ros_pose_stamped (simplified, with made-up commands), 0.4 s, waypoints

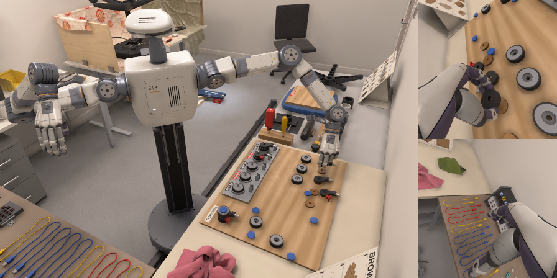R 380 -365 416, 0 0 -100, 100 0 0, 96, tips 15 -12 123, 21 106 124, 4 106 125, -13 107 122, -28 104 102. L 381 637 69, 0 0 -100, -82 58 0, 32, tips 15 -23 124, 24 -70 125, 7 -70 125, -10 -40 60, -21 -40 55. Base. Camera 1268 -71 959, -80 17 -58, 25 97 -5
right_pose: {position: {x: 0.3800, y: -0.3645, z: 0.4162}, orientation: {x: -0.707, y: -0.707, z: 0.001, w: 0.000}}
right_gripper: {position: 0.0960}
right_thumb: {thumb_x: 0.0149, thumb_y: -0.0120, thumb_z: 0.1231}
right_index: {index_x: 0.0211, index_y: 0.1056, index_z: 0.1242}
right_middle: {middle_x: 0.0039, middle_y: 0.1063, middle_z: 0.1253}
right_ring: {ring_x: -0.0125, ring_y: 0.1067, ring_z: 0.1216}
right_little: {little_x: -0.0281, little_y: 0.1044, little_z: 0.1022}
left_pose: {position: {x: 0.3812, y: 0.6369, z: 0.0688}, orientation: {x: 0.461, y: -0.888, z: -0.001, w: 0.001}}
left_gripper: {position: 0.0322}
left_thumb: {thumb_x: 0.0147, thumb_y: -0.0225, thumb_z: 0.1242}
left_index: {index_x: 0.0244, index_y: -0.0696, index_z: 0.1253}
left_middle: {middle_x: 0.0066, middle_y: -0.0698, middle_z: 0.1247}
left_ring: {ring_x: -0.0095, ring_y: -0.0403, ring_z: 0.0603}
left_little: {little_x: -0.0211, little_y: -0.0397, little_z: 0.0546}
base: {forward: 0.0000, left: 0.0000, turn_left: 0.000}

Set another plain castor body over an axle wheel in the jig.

right_pose: {position: {x: 0.3791, y: -0.3644, z: 0.4165}, orientation: {x: -0.707, y: -0.707, z: 0.000, w: 0.000}}
left_pose: {position: {x: 0.3508, y: 0.5576, z: 0.0846}, orientation: {x: 0.458, y: -0.889, z: 0.000, w: 0.002}}
left_gripper: {position: 0.0178}
left_thumb: {thumb_x: 0.0170, thumb_y: -0.0384, thumb_z: 0.1203}
left_index: {index_x: 0.0229, index_y: -0.0597, index_z: 0.1227}
left_middle: {middle_x: 0.0058, middle_y: -0.0628, middle_z: 0.1227}
left_ring: {ring_x: -0.0105, ring_y: -0.0415, ring_z: 0.0566}
left_little: {little_x: -0.0213, little_y: -0.0411, little_z: 0.0513}
base: {forward: -0.0002, left: 0.0002, turn_left: 0.000}
